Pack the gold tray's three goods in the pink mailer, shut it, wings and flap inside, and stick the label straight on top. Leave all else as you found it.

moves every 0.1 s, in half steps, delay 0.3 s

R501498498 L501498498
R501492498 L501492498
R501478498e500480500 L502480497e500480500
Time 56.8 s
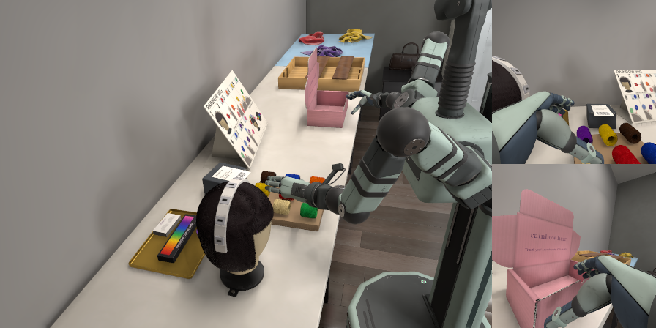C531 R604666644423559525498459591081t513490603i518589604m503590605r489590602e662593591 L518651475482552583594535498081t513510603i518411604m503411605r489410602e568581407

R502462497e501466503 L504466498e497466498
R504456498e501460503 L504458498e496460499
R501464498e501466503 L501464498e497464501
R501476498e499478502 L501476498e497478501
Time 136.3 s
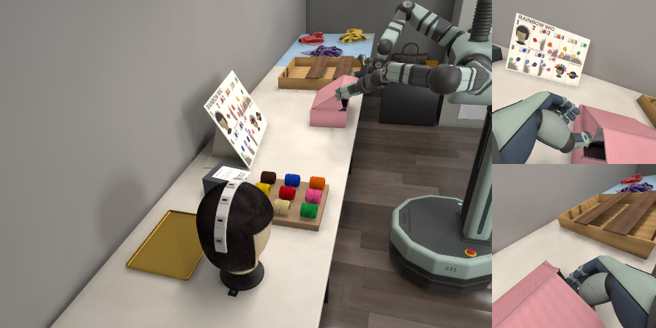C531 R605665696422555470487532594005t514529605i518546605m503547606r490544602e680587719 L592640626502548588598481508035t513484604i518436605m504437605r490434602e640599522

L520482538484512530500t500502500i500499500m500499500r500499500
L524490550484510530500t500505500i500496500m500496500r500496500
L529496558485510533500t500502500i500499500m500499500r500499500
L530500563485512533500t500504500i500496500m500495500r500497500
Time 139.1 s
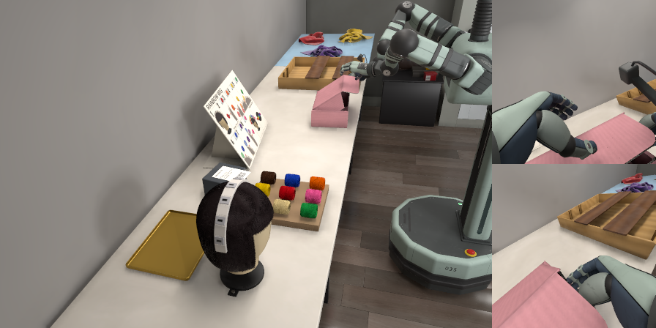C531 R605665697422555470486533594004t513530605i518546605m503547606r490544601e680587719 L608641670473568568583552481058t512496604i518426605m504425605r489425602e626586575

R510498499491486499500
R513492502488484499500t500501500i500501500m500501500r500502500
R514488500484480502500r500502501 Lt500500501
R518482502479476503500t500496499i500505499m500505499r500506501
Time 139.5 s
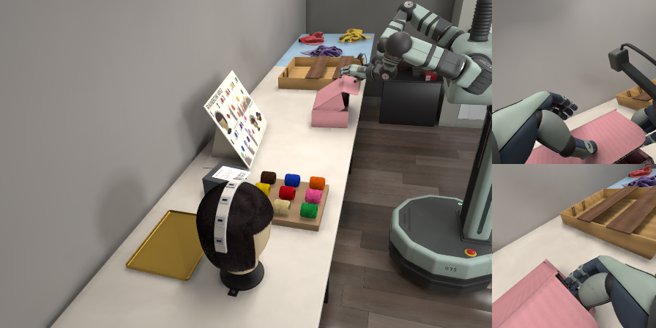C531 R605665696424554463481536591009t513527605i518548605m503549606r490545601e685588724 L608644673471567568582554482058t512496604i518426605m504425605r489425602e626588580

R519480508475472505500t500499499i500501500m500501499r500503500
R520482521474470507500t500497500i500504500m500504500r500505500
R519488537474468507500m500502500
R517492550480468508500t500495500i500505500m500505500r500507500 L501500498t500500499
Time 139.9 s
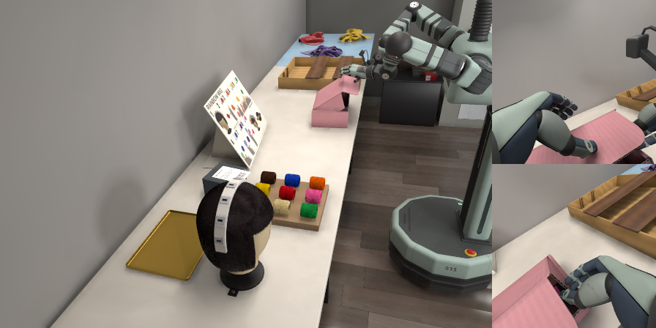C531 R608663697431548447468546583010t513527605i518550605m503551606r490548602e697591734 L608644673471567568582554482058t513496605i518426605m504425605r489425602e626588580

R512496554489468509500t500499500i500501500m500501500r500502500
R502498540504470512500t500496500i500504500m500503500r500505500 Lt500501499
R491498525518474517500t500499500i500501500m500501500r500501500
R486498514525478519500t500495500i500505500m500504500r500505500
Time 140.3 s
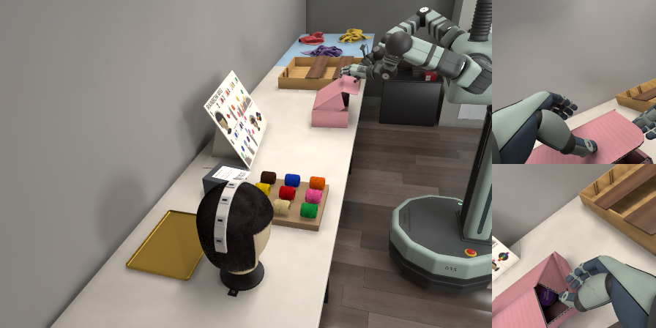C531 R613660703443533425449557564018t512524605i518554605m503555605r490554602e714601742 L608644674471567568582554482058t513496605i518426605m504425605r489425602e626588580

R485500512527478518500t500499500i499501500m500501500r500501500
R485500512527480518500t500496500i499504500m500504500r500504500
R483498511528480519500t500499500i500501500m500501500r500501500
R483498511528480519500t500496500i500504500m500504500r500504500
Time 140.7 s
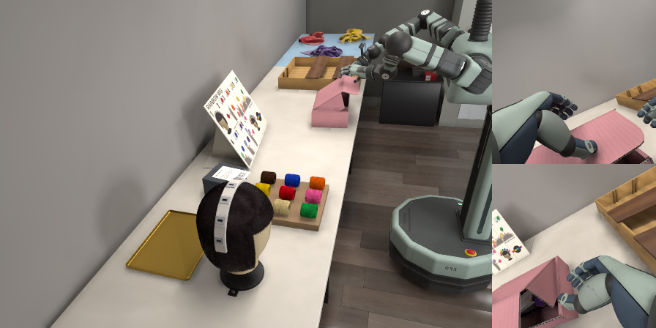C531 R611660710456536418429542556025t512520605i518558605m503558605r490558602e715603743 L608644673471567568582554482058t513496604i518426605m504425605r489425602e626588580

R483500511528480519500t500499500i500501500m500501500r500501500
R484500509528480519500t500496500i500504500m500504500r500504500
R484500509528480519500t500499500i500501500m500501500r500501500 Lt499500501
R483502508528480519500t500496500i500504500m500504500r500504500
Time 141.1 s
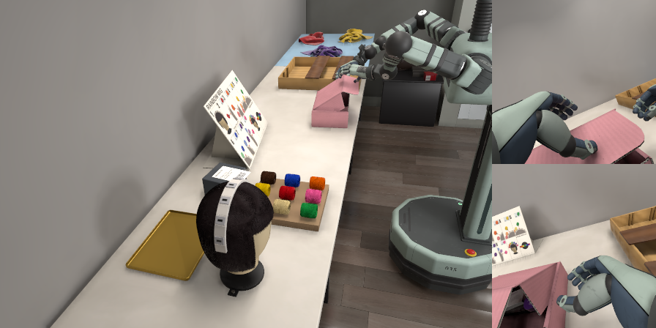C531 R608660713463546420418523552029t512518605i518560605m503560605r490561602e712603742 L608644673471567568582554482058t513496604i518426605m504425605r489425602e626588580

R481506504527478518500t501499500i500501500m500501500r500501500
R479508503527480518500t501496500i500504500m500504500r500504500
R478510500528480519500t500499500i500501500m500501500r500501500
R477512499528480519500t500495500i500504500m500504500r500504500
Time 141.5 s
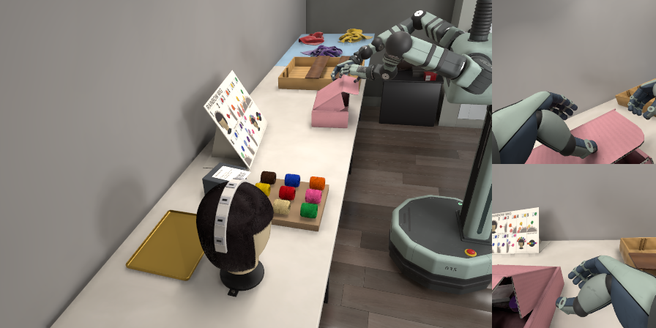C531 R605661716467558426409501541035t512515605i518563605m503563606r490564602e707603741 L608644673471567568582554482058t513496605i518426605m504425605r489425602e626588580

R474514495528480519500t500498500i500501500m500501500r500501500 Lt500501499
R474514495528480519500t500495500i500504500m501504500r500504500
R474516495527480518500t500499500i500501500m501501500r500501500
R474516495527480518500t500496500i500504500m500504500r500504500
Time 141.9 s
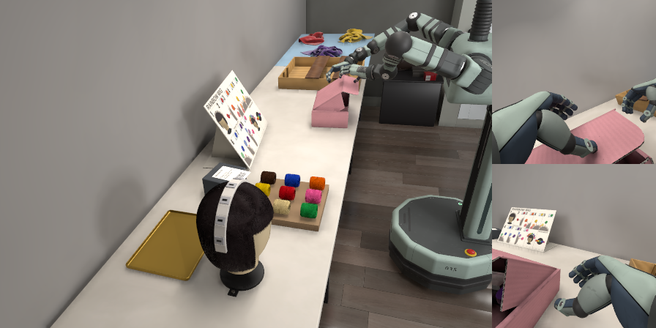C531 R600664717470569434405482524041t513512605i518566605m503566606r490566602e701604739 L608644673471567568582554482058t512496605i518426605m504425605r489425602e626588580

R476516493528480519500t500498500i500502500m500501500r500502500
R476516493528480519500t500495500i500505500m500504500r500505500
R474516495528480519500t500498500i500502500m500502500r500502500
R474516495528478519500t500496500i500504500m500505500r500504500
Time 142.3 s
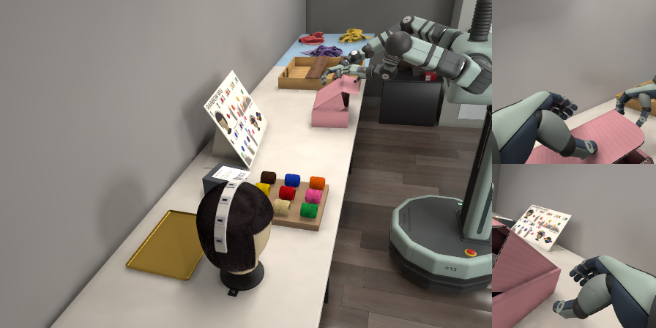C531 R593669717469578446407464501049t512508605i518570605m503570606r490570602e691608735 L608644674471567568582554482058t513496604i518426605m504425605r489425602e626588580

R479516496525480517500t500497500i500504500m500504500r500504500
R488508497515488510500 Lt499500500
R498502496
hold
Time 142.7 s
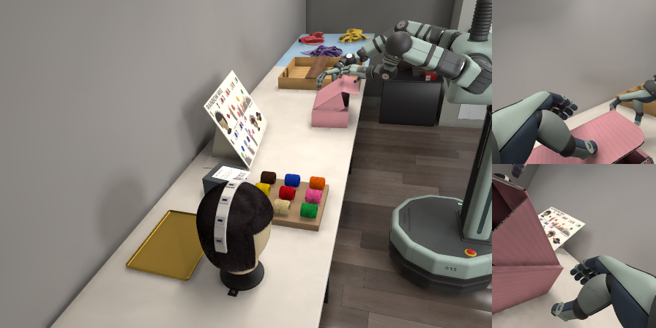C531 R588672717466584457413455480055t512505605i518573605m503573606r490573602e685611732 L608644673471567568582554482058t513496604i518426605m504425605r489425602e626588580

R502498497
hold
Lt500500501
L502498497
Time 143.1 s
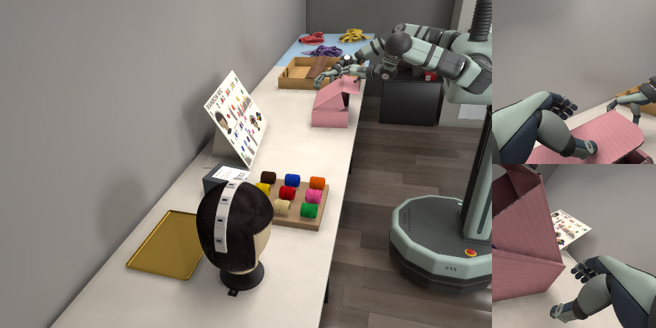C531 R586674716465585460416453473060t512503605i518576605m503576606r490577602e683613731 L608644674471567568582554482058t512496604i518426605m504425605r489425602e626588580

R499498497 L503498495
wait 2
R502496497 Lt500500499
hold
R489510483
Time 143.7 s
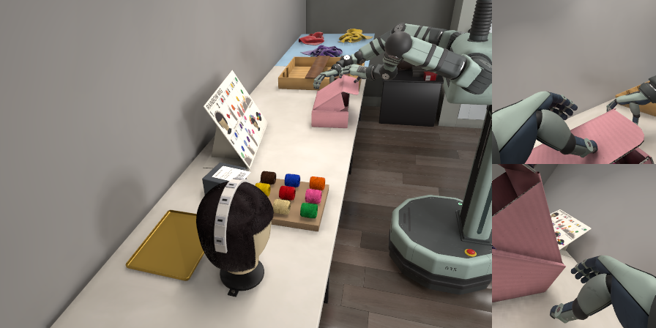C531 R586674716465585460416453473060t512503605i518576605m503576606r490577602e683614731 L608644673471567568582554482058t513496605i518426605m504425605r489425602e626588580

R466532461502496501500 Lt499500500
R463538447 L499502497502500501500
R482526447500498500500 L497508498501498503500
R501508462 L494518501503496507500t499500500
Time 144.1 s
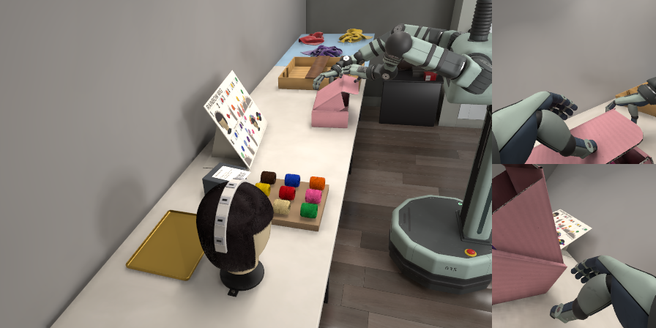C531 R582677713465585460417452472060t512503605i518576605m503576606r490577602e679617728 L608644673471567568582554482057t513495604i518426605m504425605r489425602e626588580

R509500482 L489530505504496512500
R507498493 L481540507499496504500
L475542505497498486500
L482534502497500479500
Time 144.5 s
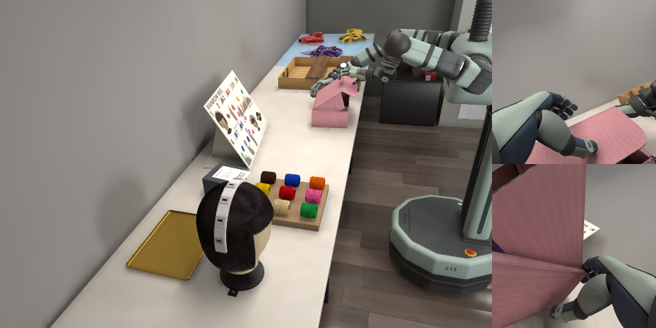C531 R580681705466585460417453471061t512503605i517577605m503576606r490577602e676618725 L606647673468565568581557484058t513496605i518426605m504425605r489425602e625589581

Ri501498500 L491514499498500489500
Lt498498500
L501500498
Ri501498501 Lt497497500
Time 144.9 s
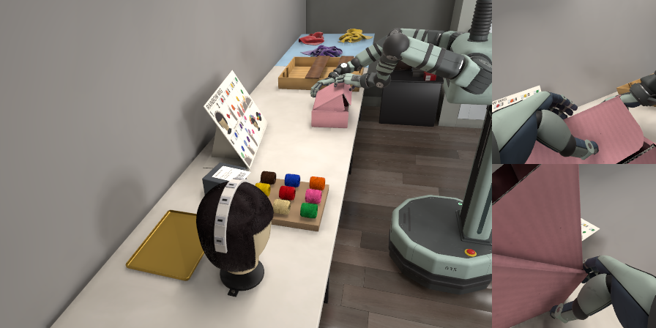C531 R580681705465585460417453471061t512503605i517578605m503576606r490577602e676618725 L602655675473569567585549484060t514498604i518426605m504425605r489425602e625590584

L496502499499500497500
Ri501497501 L490504501498500489500t497496500
Ri501496500 L484506502498500482500
L482508502497500479500t497495500
L484506502498500484500
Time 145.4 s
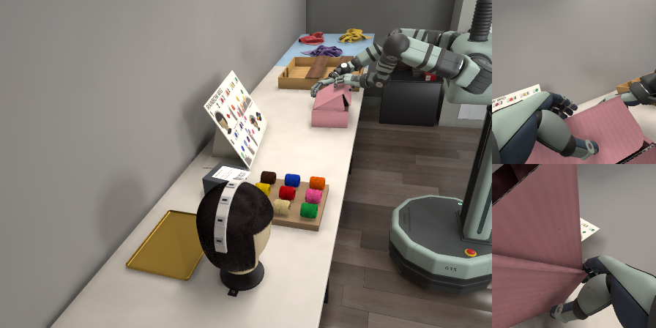C531 R581681705465585460417453472061t512503605i517578605m503576606r490577602e676618725 L602655675474570566587547483060t513498604i518426605m504425605r489425602e625590583

R504500498i502497500 Lt497494500
L497500498500500500500t497493500
hold
Lt498492501r500501500
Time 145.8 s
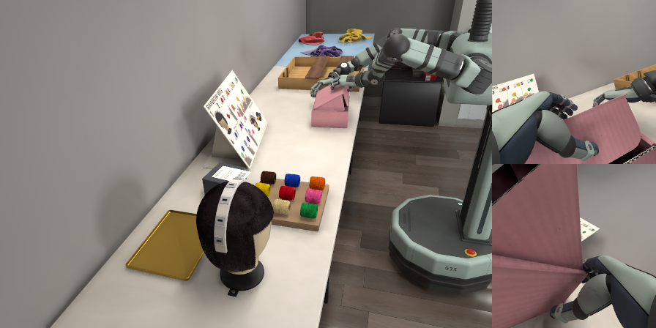C531 R580681705466585460417453472060t512503605i517576605m503576606r490577602e676618725 L599657676484574565592535482061t513499604i518426605m504425605r490425602e625591582

hold
Ri501498501 L498506499498500499500t498492501
L498520499499500494500t498492500
L505530496t498492500
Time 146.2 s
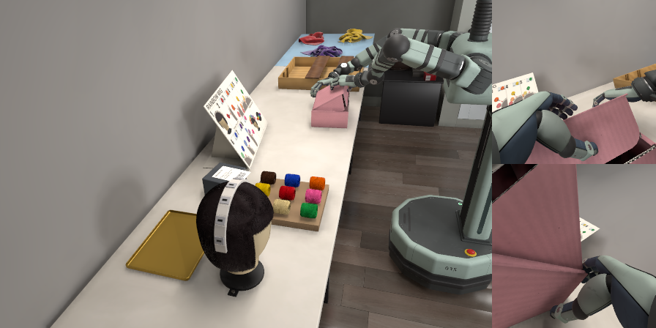C531 R580681705466585460417453472060t512503605i518576605m503576606r490577602e676618725 L599657676484574565592535482060t512498604i518426605m504425605r490424602e625591582

L516532494500502500500e492524502
R500500500 L531526490501502506500r498505501
R498500503 L548512486503500514500t500492500m499502500
R498498513i500497500 L553508485503498517500t502496500i500502500m499502500r499503501
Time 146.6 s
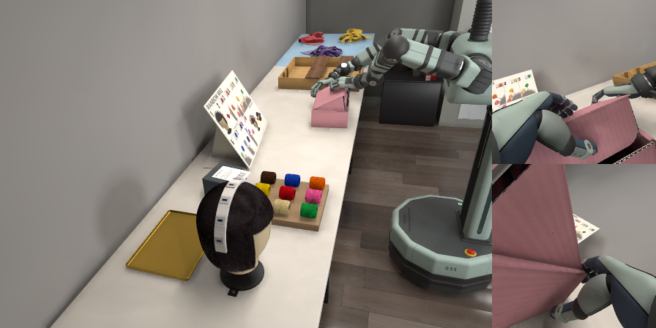C531 R580681705466585460417453472061t512503605i518577605m503576606r490577602e676618725 L600660675486575565592533482059t511497605i518426605m504425605r491421601e624593582

R502492526i499501500 L545512490502498516500t502497500i500505500m500502500
R505488535 L531522494501500513500t501499500
R509484537 L517526497t499498500i500504500m500504500r500501500
R511480534 L508528498501500503500t500498500i500503500m500505500r500501500
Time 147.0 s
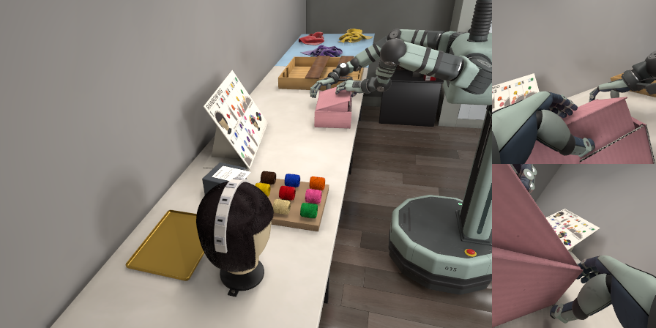C531 R580681708466585460417453471059t512503605i519574606m503576606r490577602e676620725 L608663673478572566589543483054t512492605i518427605m503424605r489420602e623596585

R512478529 L506536499498500499500t498502500r500501500
R509484523 L502538501
Lt496508501i500499500
Lr499502501
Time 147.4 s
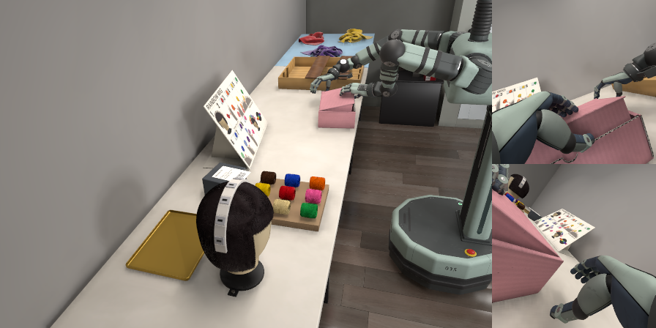C531 R582678714465585460417452471060t512503605i518575606m503576606r490577602e678620727 L610666672474570567586548484046t515486604i518431605m504424605r490418602e624597588

L498528503497500498500m498506500r499502501
hold
Lt494511502r499501500
hold
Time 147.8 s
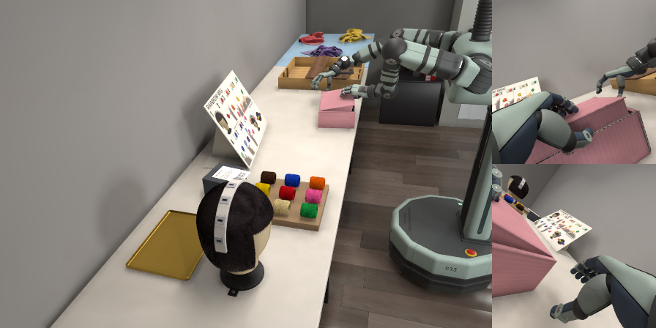C531 R583675717465585460417452471060t512503605i518575606m503576606r490577602e679619728 L611667672475569567586547483042t519481603i518431605m505422606r490416602e625595590

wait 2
R497504505
L498528506
R496504502
hold
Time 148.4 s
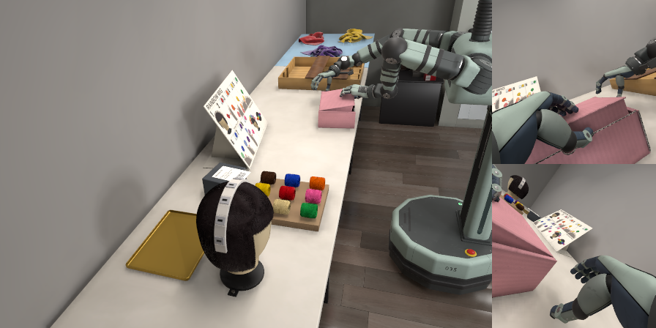C531 R583676717465585460417452471060t512503605i518575606m503576606r490577602e679620727 L611667672475570568587547483042t519481603i518431605m505422606r490416602e625595590

hold
L498524506495498497500t494511502
L498508506494496487500t497505501m499503500r500501500
L497492505494494477500t501500500m501500500r500499500
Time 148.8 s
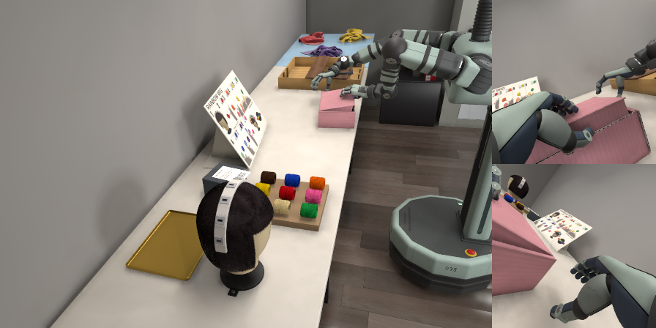C531 R583676717465585460417452471060t512503605i518575606m503576606r490577602e678620727 L611667672475569568587547483042t519481603i518431605m505422606r490416602e625595590

L499484502497494476500t501500500i500499500m501499500
L502478497498496482500t502497499i500499500m500499500e492518476
L508482496499498490500
L509492494499500494500t500499500
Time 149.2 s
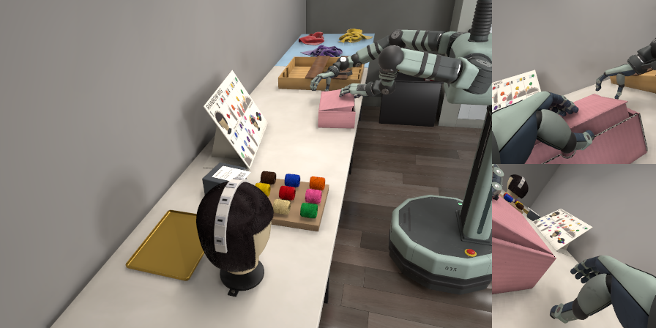C531 R582677718466585460417453471060t512503605i518575606m503576606r490577602e679620728 L610666673483575564592535484044t518483603i518431605m505422606r491415602e621602582

L509498497499500494500t497510501i500496500m499496500r500497500
L507498497501500496500t496510502i500498500m499498500r499500500
L507500497501502496500t495512501i500495500m499495500r499497500
L505498496t496511501i500493500m499493500r499496500
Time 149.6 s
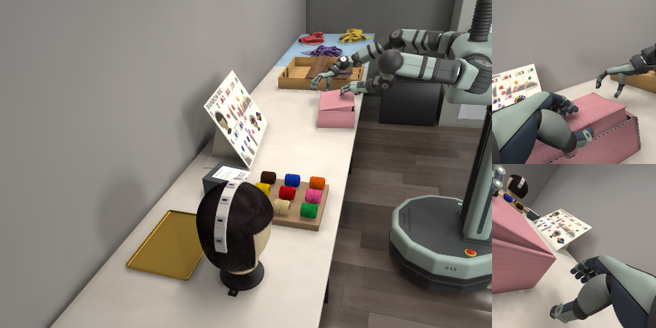C531 R582676718465585460417452471060t512503605i518575606m503576606r490577602e679619728 L611664672487576564595529484046t518483603i518430605m505421605r490415602e621603581

L505498496499500497500t498512500i500490500m500492500
Lt499510500m500494500
hold
Lm500499500
